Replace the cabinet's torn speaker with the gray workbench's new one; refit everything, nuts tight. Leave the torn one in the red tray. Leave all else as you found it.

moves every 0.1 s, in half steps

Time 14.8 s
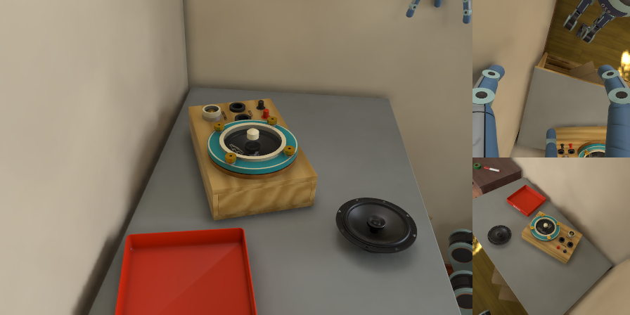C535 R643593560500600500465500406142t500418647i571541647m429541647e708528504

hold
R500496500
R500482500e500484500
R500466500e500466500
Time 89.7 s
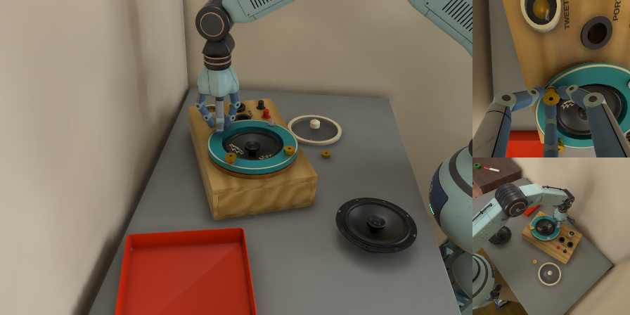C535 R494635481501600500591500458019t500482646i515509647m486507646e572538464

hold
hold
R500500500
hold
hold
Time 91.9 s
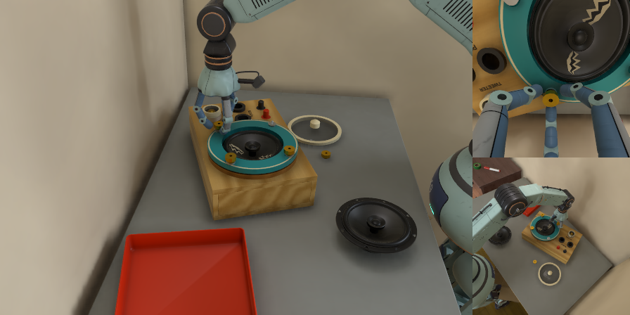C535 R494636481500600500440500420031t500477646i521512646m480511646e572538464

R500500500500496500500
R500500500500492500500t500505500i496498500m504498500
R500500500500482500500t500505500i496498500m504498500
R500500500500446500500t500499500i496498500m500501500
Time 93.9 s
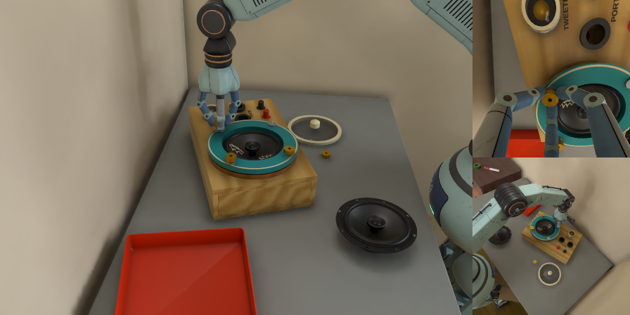C535 R494634481500600500591500458019t500482647i514509646m486509646e572537464

R520474499500522500500
R542474499500542498500
R564476498500558498500
R578480498500568500500m507493496
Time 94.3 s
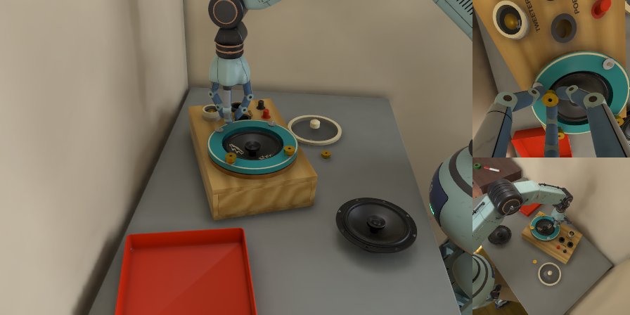C535 R503629481500600500575500434019t500482647i514509646m486509646e579529463

R584486500500570500500t500511495i492494496m508492495
R584490500500572498500t500512495i491493496m509491494
R582492498500572498500i491493495m510491493
R582494498500570498500m510491494
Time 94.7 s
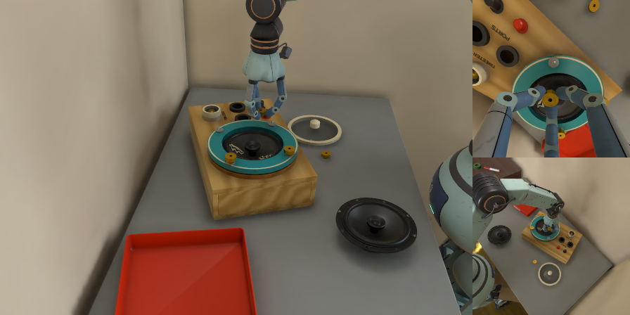C535 R521626481500600500530500405018t500482647i514509646m486509646e592517462

R586496500500572498500
R584500500500572498500
R582506498500572500500
R582514498500572500500
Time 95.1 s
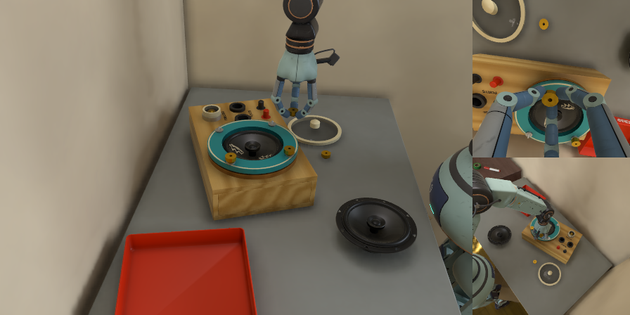C535 R540627480499600500476500403018t500482647i514509646m486509646e604509460

R580524498500572498500
R574536500500572498500
R564548500500570498500
R558560499498572498500
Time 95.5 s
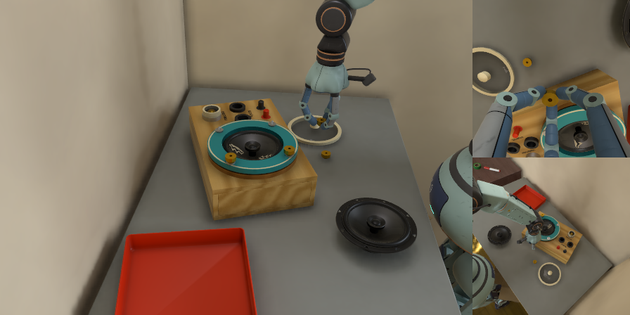C535 R557635480500600500429500430018t500482647i514509646m486509646e610507460

R548568499500572500500
R540574499500572500500
R530576499500572500500
R522578499500572500500
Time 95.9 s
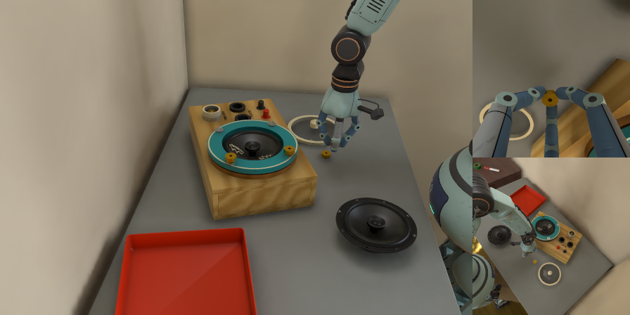C535 R565651480500600500402500478018t500482647i514509646m486509646e602511464

R514574500500566500500t501512494i492492495m509490494
R506564500500554500500
R502548500500532500500
R500530500500512500500
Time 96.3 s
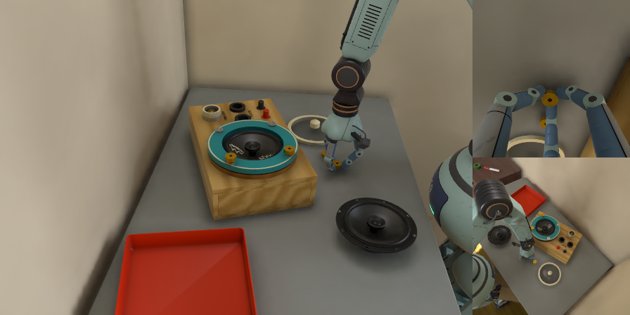C535 R567665480500600500402500518018t500482647i514508646m486509646e591520469

R500514500t501511495i494494497m507492496
Rt501510496i496495498m505493497
Ri495495497m506493496
Rt501511495i493494496m507492495
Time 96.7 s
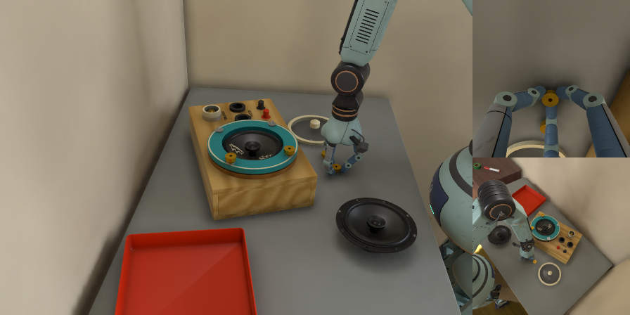C535 R567667480500600500402500519019t500482647i514509646m485509646e590521470

Rt500509496i494495497m506493496
Rt500503499i498498499m502498499
R500500500500500500500t500499500i501500500m499501500
Rt500497500i503501500m497501500
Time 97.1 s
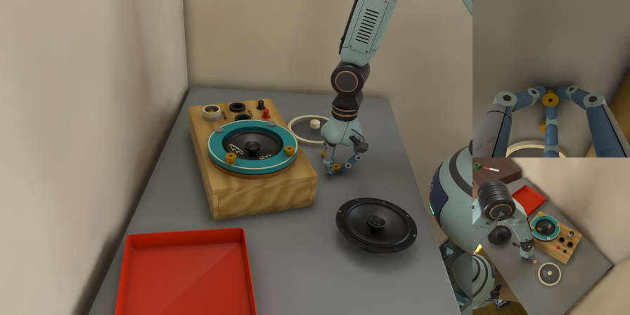C535 R567667480500600500402500519020t500481647i514510647m485510646e590521470

R500498500500504500500t500495500i505502500m496502500
R500482500500514500500t500494500i507503500m495502500
R498460500500528500500i505502500
R494430496500550500500t500499500
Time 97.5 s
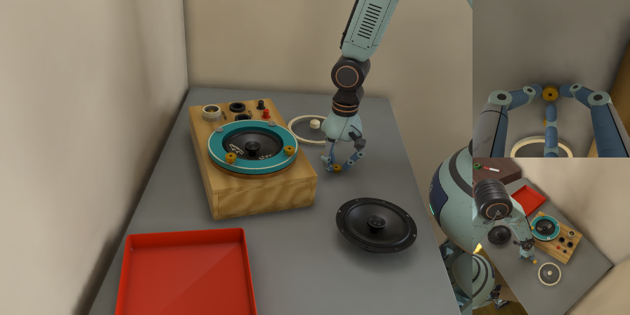C535 R567662480500600500405500530032t500475647i520512646m480512646e593518468

R486408492500570500500
R472396487500584500500
R455394481500592500500
R439404474500592500500
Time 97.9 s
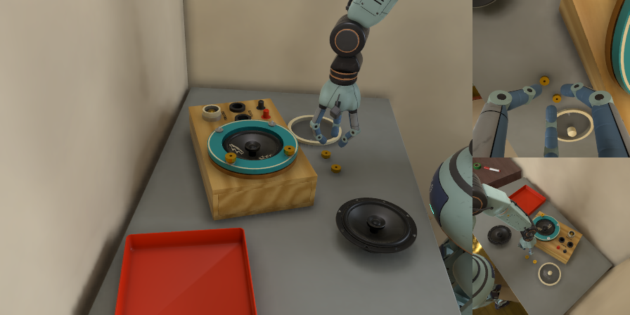C535 R561640477500600500439500580033t500476647i521512646m479512646e609507460

R423418466500592498500
R407442456498594498500
R397468451498592500500
R391486449500592502500
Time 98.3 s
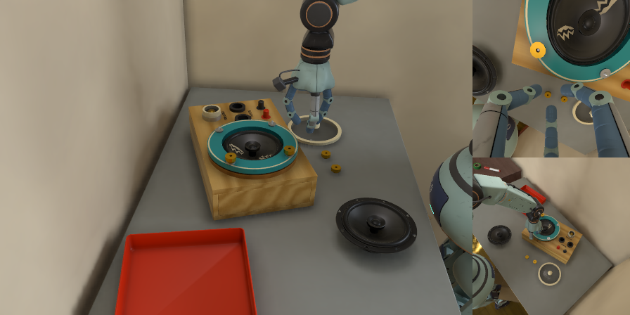C535 R542626468500600500506500600033t500476647i521512646m479512646e606508455

R389498449500594500500
R387506447500596500500
R389512449500594502500
R397516451500588502500
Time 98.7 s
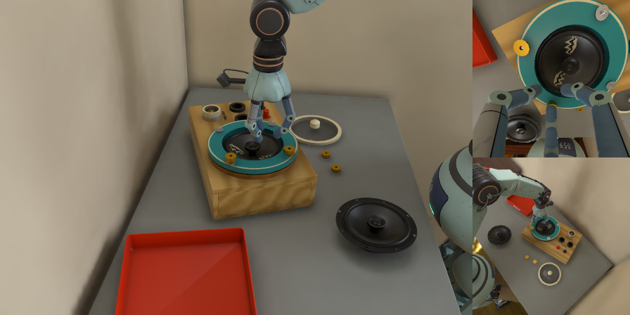C535 R517627457501600500570499571033t500476647i521512646m479512646e589518452

R411520456500576502500
R433518468500558502500
R457512481500538502500
R482504492500518502500
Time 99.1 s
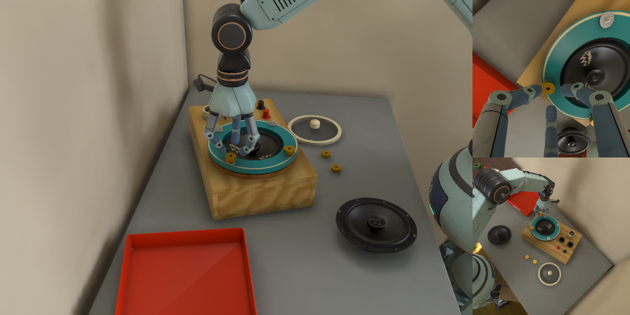C535 R502630449501600500594499534033t500476647i521512646m479512646e578528449

R496502498
R500500500
hold
R500502500500502502500
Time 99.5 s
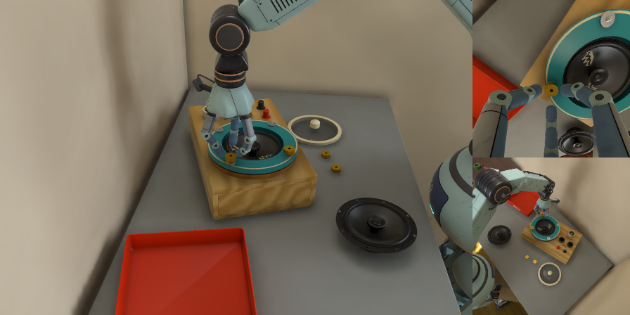C535 R501630449500600500595499532033t500476647i521512646m479512646e578528449

R500514500500506500500
R502526500500512500500
R502532500500514500500
R502528500500512500500
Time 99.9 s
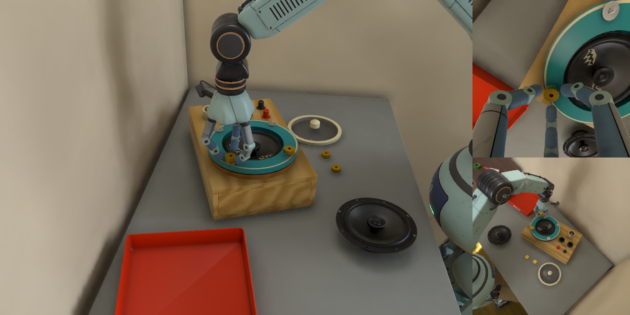C535 R502635449500600500597500525033t500476647i521512646m479512646e577530449

R502516500
hold
R500500500
hold
Rt500505500i496498500m504498500
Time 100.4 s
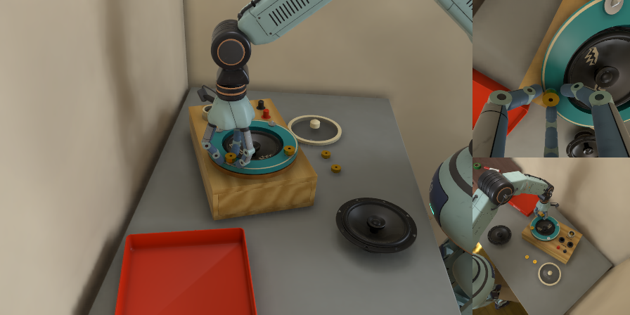C535 R502637449500600500598500522033t500476647i521512646m479512646e576530449

hold
R500500500500498500500t500505500i496498500m504497500
R500500500500494500500t500501500i496498500m504497500
R500500500500482500500i496498500m504497500
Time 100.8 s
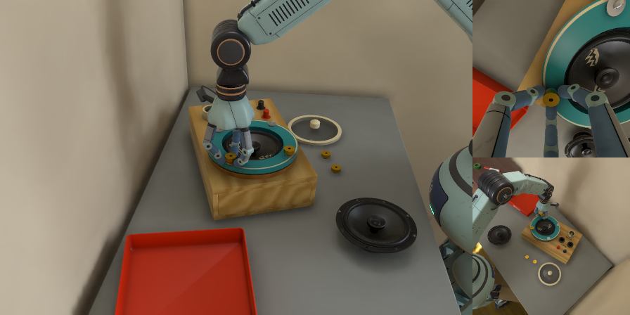C535 R502637449500600500597500526023t500480647i517510647m484509647e576530449

R500500500500442500500i496497500m504498500
R500500500500404500500t500502499i499499499m501500499
R500500500498386500500t500507497i494495496m507497496
R500500500498384500500t500511495i487492493m513494493
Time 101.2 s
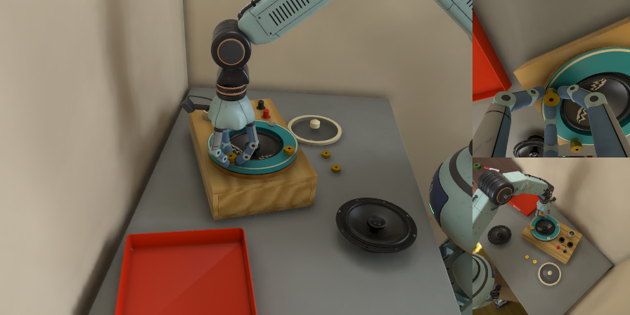C535 R502637449500600500556500583020t500482646i516510646m485508646e576530449

R500500500500382500500t500513494i483490490m516491491
R500498500500382500500
R500498498500384500500i484489491m516493492
R500498498500384500500t500511495
